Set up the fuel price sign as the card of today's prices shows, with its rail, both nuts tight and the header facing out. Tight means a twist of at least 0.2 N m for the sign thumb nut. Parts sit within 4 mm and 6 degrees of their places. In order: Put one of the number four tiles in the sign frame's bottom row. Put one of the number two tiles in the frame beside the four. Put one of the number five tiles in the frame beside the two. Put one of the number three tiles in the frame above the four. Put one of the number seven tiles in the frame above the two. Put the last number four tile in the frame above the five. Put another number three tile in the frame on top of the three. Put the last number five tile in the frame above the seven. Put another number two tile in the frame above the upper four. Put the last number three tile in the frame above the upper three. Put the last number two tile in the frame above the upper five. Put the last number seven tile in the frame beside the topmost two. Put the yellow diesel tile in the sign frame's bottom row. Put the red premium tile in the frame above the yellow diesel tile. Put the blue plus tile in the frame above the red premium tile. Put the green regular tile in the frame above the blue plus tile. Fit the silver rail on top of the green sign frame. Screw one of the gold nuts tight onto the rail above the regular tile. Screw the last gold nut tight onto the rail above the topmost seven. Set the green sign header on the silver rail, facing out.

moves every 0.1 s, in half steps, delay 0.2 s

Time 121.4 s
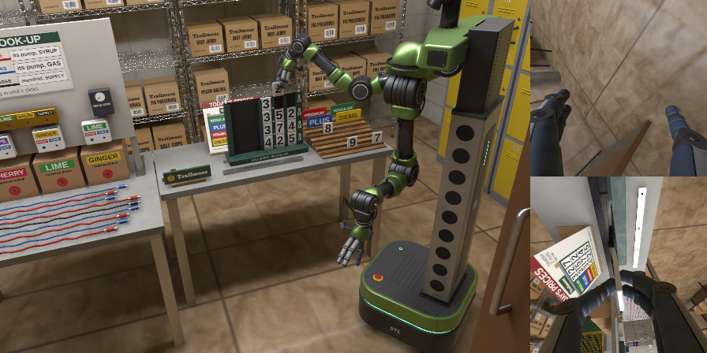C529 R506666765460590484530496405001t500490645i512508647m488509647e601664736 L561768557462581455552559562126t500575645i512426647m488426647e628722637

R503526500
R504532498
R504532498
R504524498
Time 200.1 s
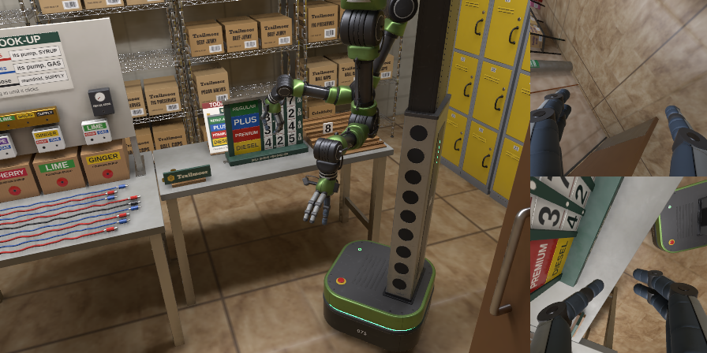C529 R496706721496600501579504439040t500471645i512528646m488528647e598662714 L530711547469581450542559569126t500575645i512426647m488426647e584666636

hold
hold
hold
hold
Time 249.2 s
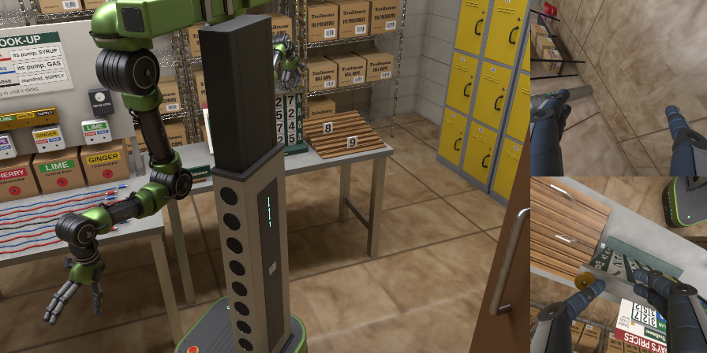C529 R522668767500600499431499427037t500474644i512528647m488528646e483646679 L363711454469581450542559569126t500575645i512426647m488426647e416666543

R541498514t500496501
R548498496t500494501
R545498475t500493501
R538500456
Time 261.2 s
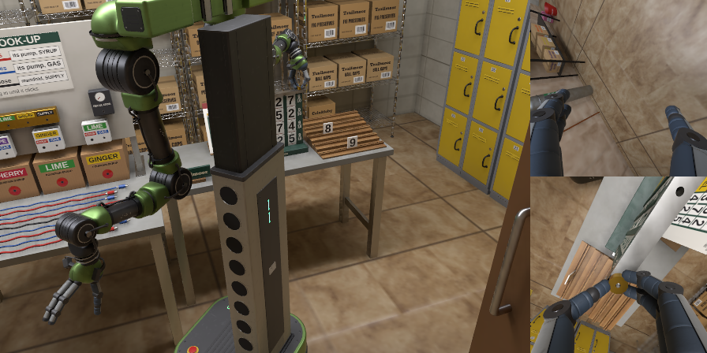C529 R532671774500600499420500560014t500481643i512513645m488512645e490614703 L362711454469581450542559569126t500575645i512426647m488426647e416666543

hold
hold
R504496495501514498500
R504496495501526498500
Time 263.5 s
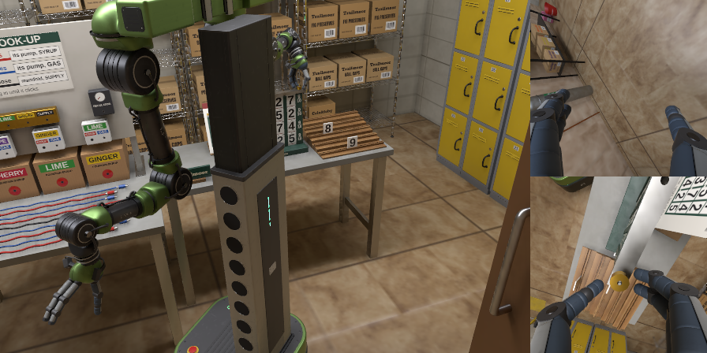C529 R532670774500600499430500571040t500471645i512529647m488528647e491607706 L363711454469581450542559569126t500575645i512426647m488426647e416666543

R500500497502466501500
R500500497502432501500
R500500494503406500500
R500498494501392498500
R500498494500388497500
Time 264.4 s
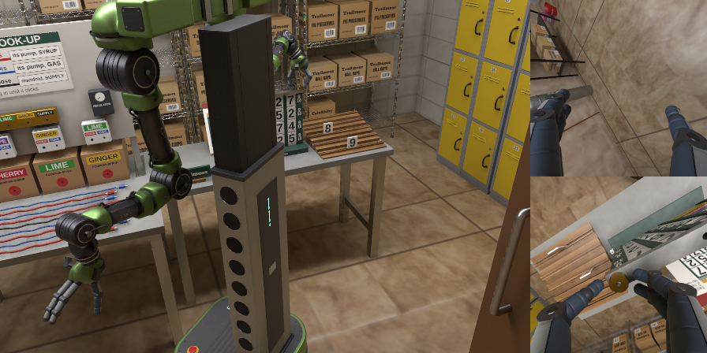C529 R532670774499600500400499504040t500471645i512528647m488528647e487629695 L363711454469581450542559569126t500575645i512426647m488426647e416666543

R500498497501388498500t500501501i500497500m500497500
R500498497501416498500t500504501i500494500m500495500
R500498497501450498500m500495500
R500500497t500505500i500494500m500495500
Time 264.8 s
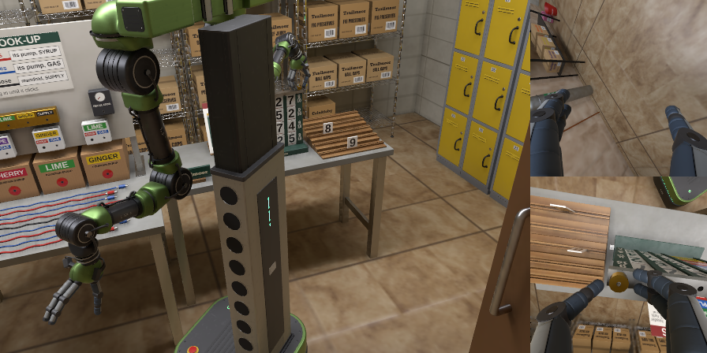C529 R532670775500600500422500438038t500471645i512527647m488527647e488638686 L363711454469581450542559569126t500575645i512426647m488426647e416666543

Rt500506500i500494500m500495500
Rt500506500i500494500m500495500
Rt500506500i500494500m500495500
Rt500506500i500499500m500495500
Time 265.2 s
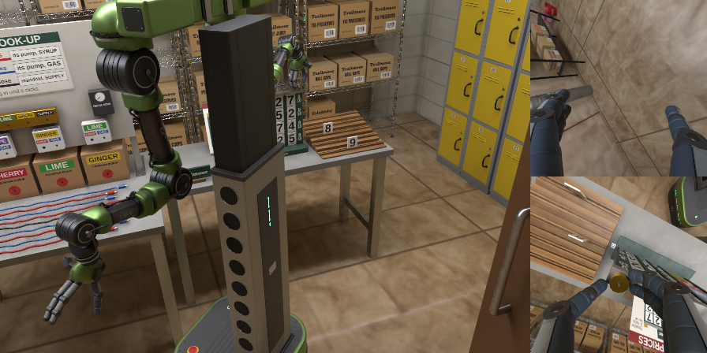C529 R532670775501600500432501427027t500477646i512520647m488522647e488639685 L363711454469581450542559569126t500575645i512426647m488426647e416666543

Rt500501500m500495500
Ri500500499m500495500
Rt500503499i500498499m500499500
Rt500512496i500490497m500493497
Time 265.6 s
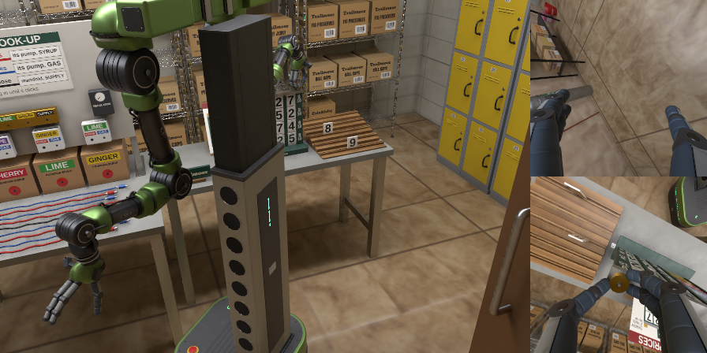C529 R532670775501600500431501427019t500481646i512519647m488516647e488639685 L363711454469581450542559569126t500575645i512426647m488426647e416666543

Rt500523489i500482493m500485493
Rt500532483i500475489m500477489
Rt500530483
Rt500529484
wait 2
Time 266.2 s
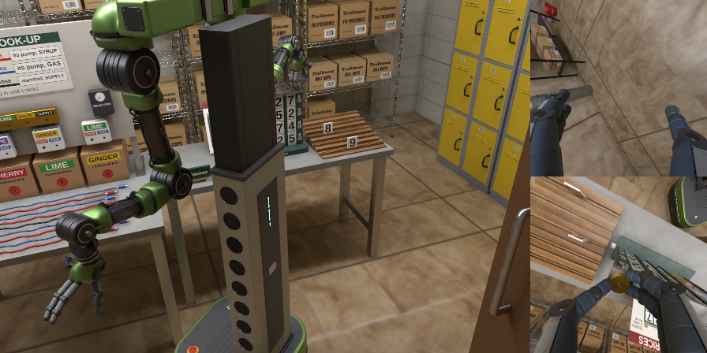C529 R532671775500600500432500427015t500484645i512517646m488514646e488639685 L363711454469581450542559569126t500575645i512426647m488426647e416666543

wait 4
R498496496502522501500
R500496497502542501500
R501496496500560500500
R501496496500566500500
R501496496500568500500
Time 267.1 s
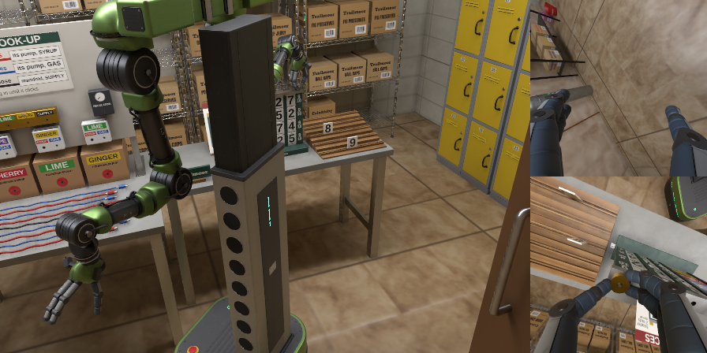C529 R532671775500600500423500436015t500484645i512517646m488515646e488639686 L363711454469581450542559569126t500575645i512426647m488426647e416666543

R501496493500568500500
R502496491501556498500t500528485i500475489m500485493
R501496493500494500500
hold
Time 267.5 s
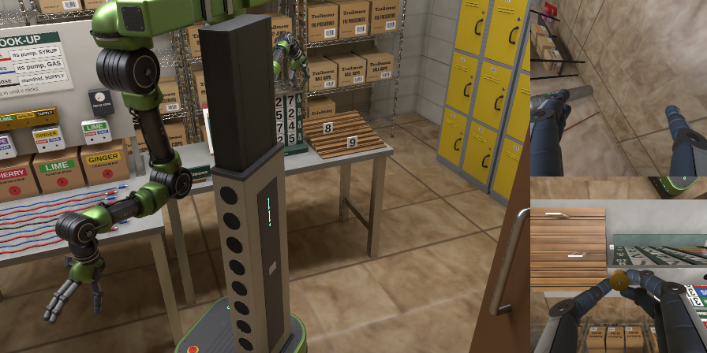C529 R532671776499600500406499467012t500484645i512518646m488508644e487635689 L363711455469581450542559569126t500575645i512426647m488426647e416666543

hold
Ri500473488m500488494
hold
hold
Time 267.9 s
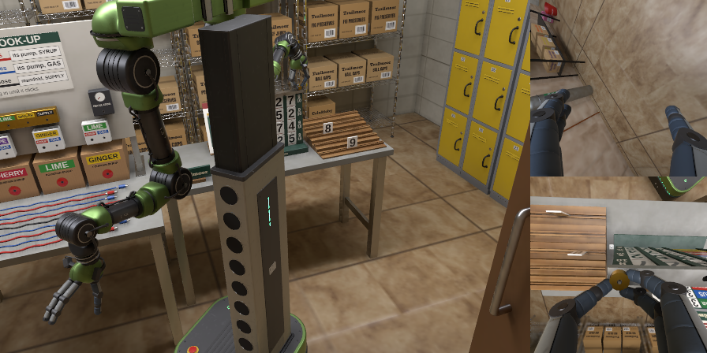C529 R532671776499600500409499460011t500484645i512518647m488508644e487635689 L363711454469581450542559569126t500575645i512426647m488426647e416666543

R501496493501512498500
R501496493501524498500
R501496493500524500500
R501496493500518500500
hold
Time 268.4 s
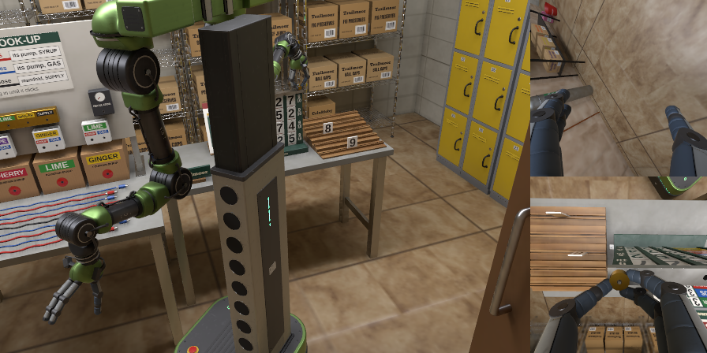C529 R532671776499600500406500465012t500484645i512518647m488508644e487634690 L363711454469581450542559569126t500575645i512426647m488426647e416666543

Ri500474489m500489495
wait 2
R501494493t500516493i500485495m500493497
R501490493t500502500i500498500m500499500
Rt500499500i500501500m500501500
R501490493t500498500i500502500m500502500
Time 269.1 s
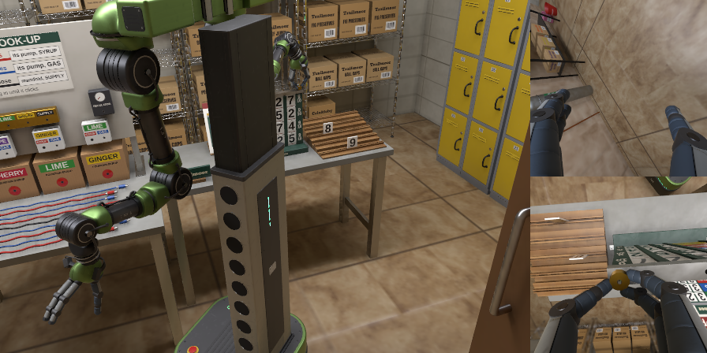C529 R532670776499600500405499469012t500484645i512518647m488509644e487634690 L363711454469581450542559569126t500575645i512426647m488426647e416666543

R501488493t500497499i500503499m500503499
R500486494t500502499i500499499m500499499
R501472496t500495500i500506500m500509500
R497458495500498500500t500493500i500504500m500512501
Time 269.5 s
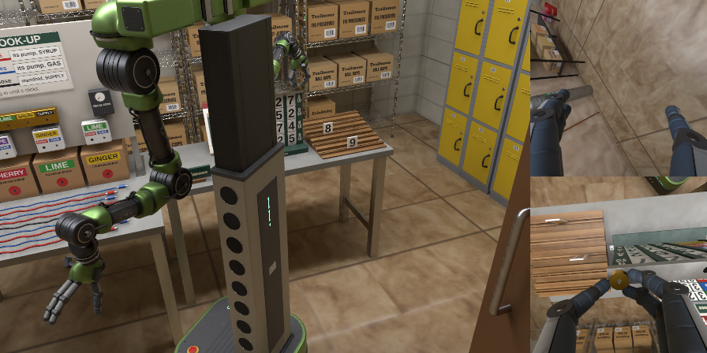C529 R532670775499600500405499470019t500480645i512521647m488512645e487634690 L362711454469581450542559569126t500575645i512426647m488426647e416666543

R472446481498492499500m500513501
R440446462497484497500t500497500m500507501
R405466439494474495500
R382488422492468493500
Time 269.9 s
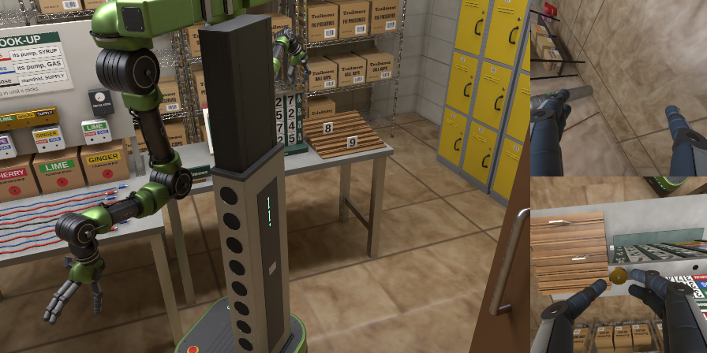C529 R531664774500600500405500470032t500474645i512525647m488522646e487633691 L363711454469581450542559569126t500575645i512426647m488426647e416666543

R368514411492464493500
R365530405492462493500
R366540404491462495500
R369548404493462496500
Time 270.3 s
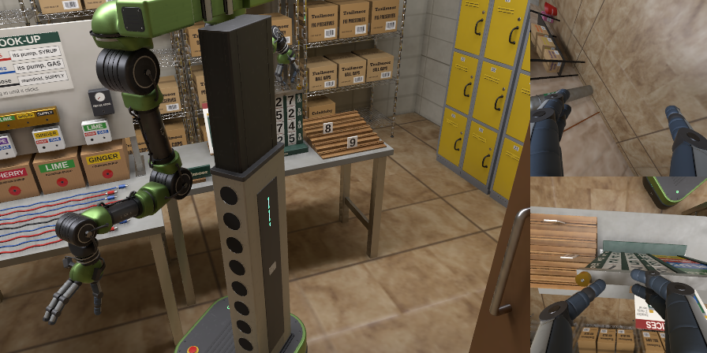C529 R515661764503600498411502455034t500473645i512525647m488525646e478645682 L363711454469581450542559569126t500575645i512426647m488426647e416666543

R371554408491462498500
R371560410493462499500
R370564415493460499500
R369570419494460500500
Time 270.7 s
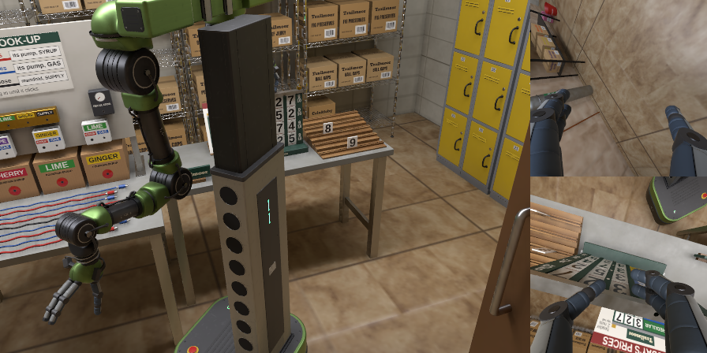C529 R494668749507600495422503437034t500473645i512525647m488525646e467657666 L363711454469581450542559569126t500575645i512426647m488426647e416666543

R371572423495458503500
R371576429495458503500
R373578433496456505500
R370580436496456505500
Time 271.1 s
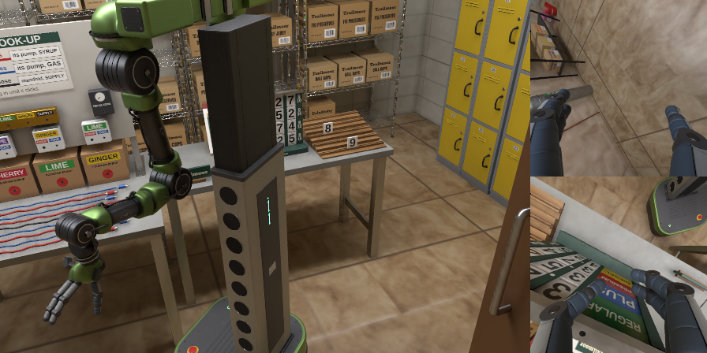C529 R472679735509599494438501421034t500473645i512525647m488525646e461664649 L362711454469581450542559569126t500575645i512426647m488426647e416666543

R369580438498454506500
R369578438499454507500
R368578439499452507500
R366576438501450508500
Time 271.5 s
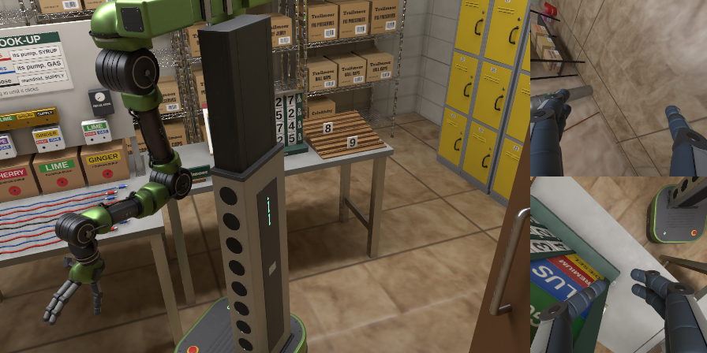C529 R452692724510599494460498409034t500473645i512525647m488525646e459667634 L362711454469581450542559569126t500575645i512426647m488426647e416666543

R368574436501450508500
R367572433502448510500
R369574432504450511500
R373578430504450511500
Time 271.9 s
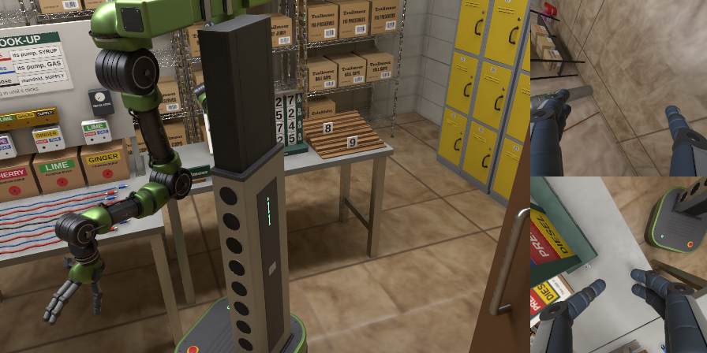C529 R427706713508600496490497401034t500473645i512525647m488525646e462668623 L362711454469581450542559569126t500575645i512426647m488426647e416666543

R386582433504454511500
R405584439502460510500
R434576457501472508500
R460564473500484506500
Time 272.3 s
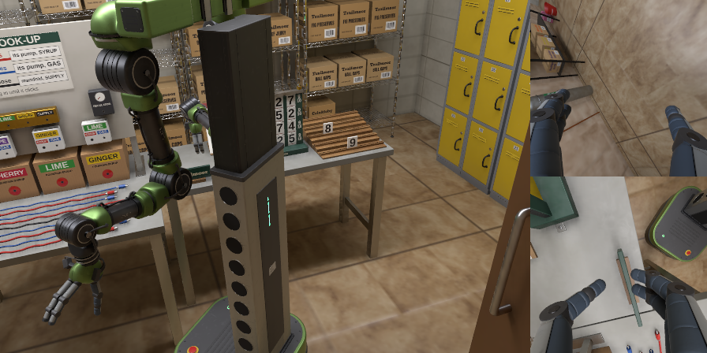C529 R409717703504600499514499401034t500473645i512525647m488525646e465668620 L362711454469581450542559569126t500575645i512426647m488426647e416666543

R481542489
R493522496500496503500
R498506499
hold
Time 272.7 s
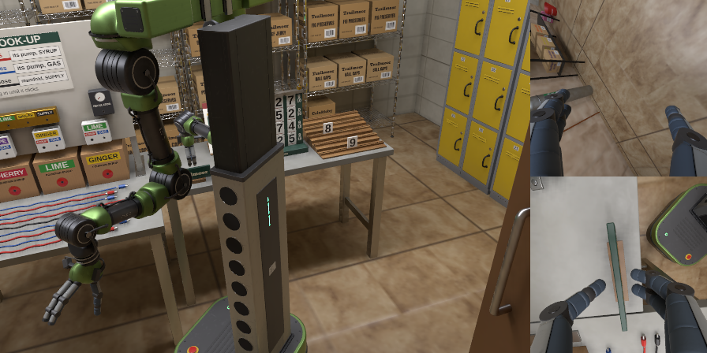C529 R401728697501600500526500404034t500473645i512525647m488525646e466668619 L362711454469581450542559569126t500575645i512426647m488426647e416666543

hold
hold
hold
hold
